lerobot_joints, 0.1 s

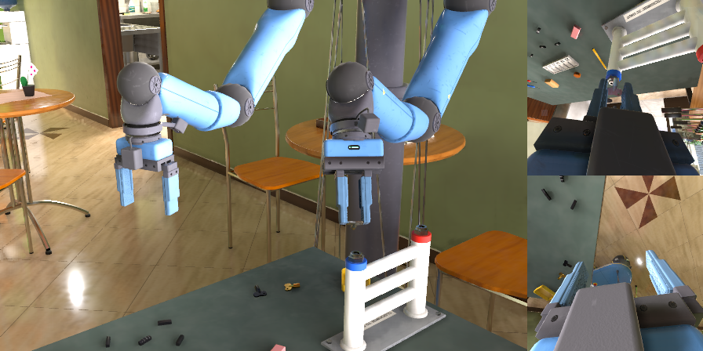R joints 14 49 65 0 -114 0, 665 -362 184, 0 0 -100, -24 -97 0, 94. L joints -22 45 74 -17 -93 -149, 724 26 214, 48 11 -87, -23 97 0, 25. Torso joints 658. Camera 1621 114 580, -92 -24 -31, -25 97 -2
{"right_j1.pos": 14.0, "right_j2.pos": 49.0, "right_j3.pos": 65.2, "right_j4.pos": -0.1, "right_j5.pos": -114.3, "right_j6.pos": -0.1, "right_grip.pos": 100, "left_j1.pos": -21.9, "left_j2.pos": 44.6, "left_j3.pos": 73.9, "left_j4.pos": -16.6, "left_j5.pos": -93.4, "left_j6.pos": -149.3, "left_grip.pos": 26, "t1.pos": 657.5}

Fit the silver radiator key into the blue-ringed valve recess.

{"right_j1.pos": 14.0, "right_j2.pos": 49.0, "right_j3.pos": 65.3, "right_j4.pos": -0.1, "right_j5.pos": -114.3, "right_j6.pos": -0.1, "right_grip.pos": 100, "left_j1.pos": -22.1, "left_j2.pos": 43.6, "left_j3.pos": 75.0, "left_j4.pos": -17.6, "left_j5.pos": -91.8, "left_j6.pos": -149.2, "left_grip.pos": 0, "t1.pos": 657.4}
